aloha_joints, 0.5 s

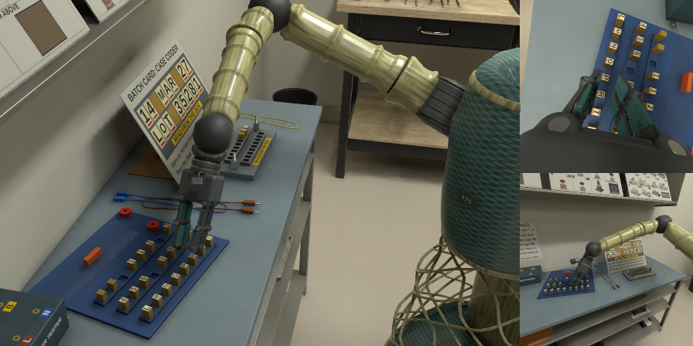R joints 126 46 50 105 101 43 19, 829 -197 82, 43 29 -86, 55 -83 0, 26. Torso joints 451. Base. Camera 1294 830 939, -45 -72 -52, -85 53 1
[2.208, 0.810, 0.875, 1.837, 1.764, 0.756, 0.333, 0.23, 0.451, 0.000, 0.000, 0.000]

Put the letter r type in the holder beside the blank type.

[2.193, 0.801, 0.869, 1.835, 1.742, 0.732, 0.351, 0.23, 0.451, 0.000, 0.000, 0.000]
